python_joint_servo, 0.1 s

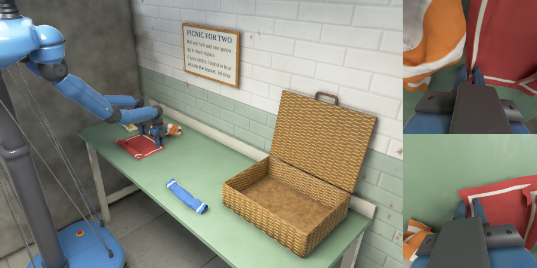R joints -12 33 46 0 -79 102, 600 -105 833, 1 0 -100, -100 0 -1, 21. L joints -13 34 44 0 -77 -77, 605 99 833, 1 0 -100, -100 0 -1, 18. Torso joints 775. Base. Camera -270 -1525 1772, 57 67 -47, 75 -66 -3
right.servo_j([-0.209, 0.568, 0.810, 0.003, -1.371, 1.774])
right.gripper.move(0.021)
left.servo_j([-0.220, 0.595, 0.762, -0.004, -1.352, -1.347])
left.gripper.move(0.018)
torso.move(0.775)
base.move(0.000, 0.000, 0.000)

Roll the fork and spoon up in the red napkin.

right.servo_j([-0.210, 0.555, 0.822, 0.003, -1.372, 1.775])
right.gripper.move(0.017)
left.servo_j([-0.222, 0.592, 0.757, -0.007, -1.352, -1.344])
left.gripper.move(0.014)
